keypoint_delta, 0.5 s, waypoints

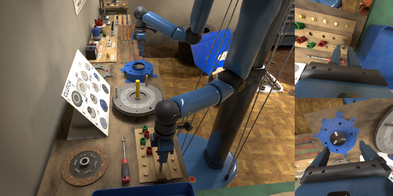R -34 542 1153, 0 100 0, 10 0 -99, 94. L 63 623 434, 0 100 0, 13 0 -99, 24. Base. Camera 742, 1 63 78, 100 -1 0

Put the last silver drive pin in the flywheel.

R500500500 L499534500 B500500500
